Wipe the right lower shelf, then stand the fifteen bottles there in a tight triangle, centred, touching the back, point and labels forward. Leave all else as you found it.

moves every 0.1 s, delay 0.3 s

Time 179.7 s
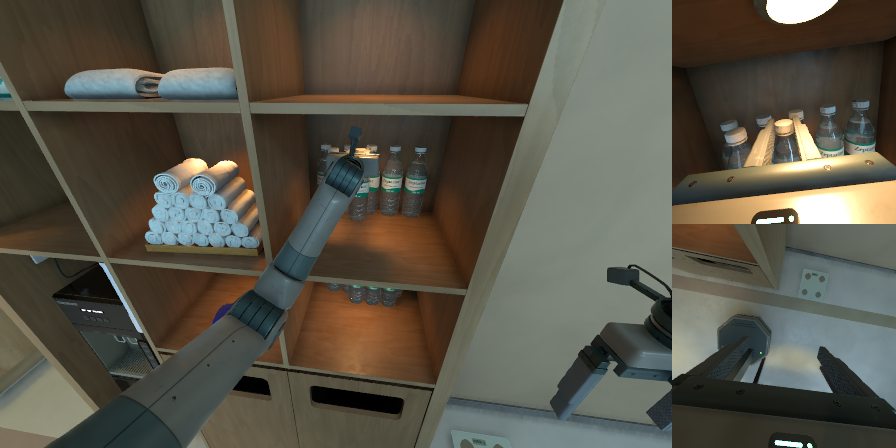C529 R599609298501600500599499489128e652517237 L516542445523500597597500477032e456599334 E506529

L498485453501511500500
L497489442501514500500
L498492434501516500500
L498494432501517499500e468520494
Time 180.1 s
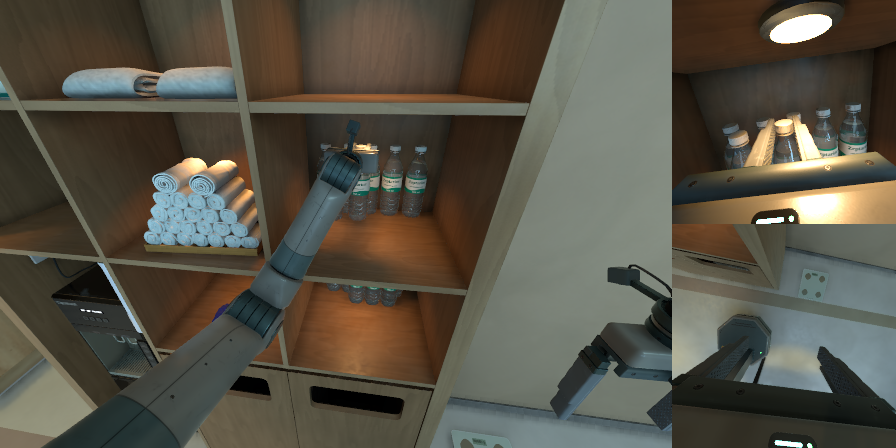C529 R599609297501600500599499489128e652516236 L516539439527501596596500473032e454598333 E506529

L499496434501516499500
L499496439501515500500
L499496450501512500500
L499496463501509500500
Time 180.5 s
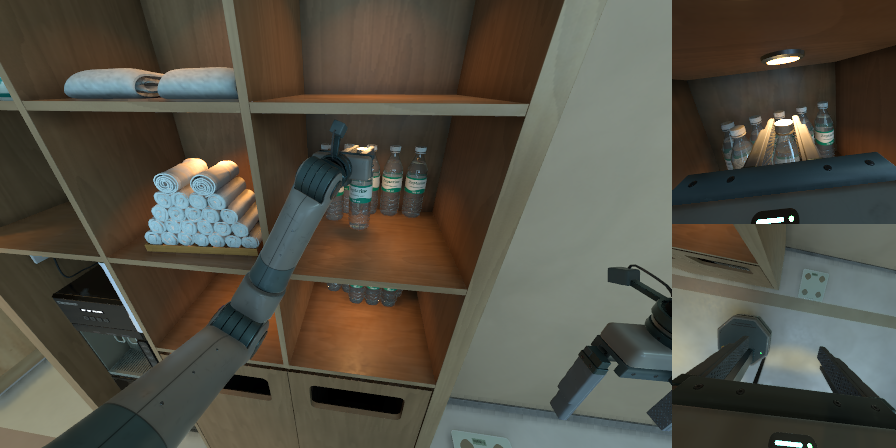C529 R599609297501600500599499489128e653517236 L515537419543500590590499457032e446605332 E506529

L499497478
hold
hold
L498497498
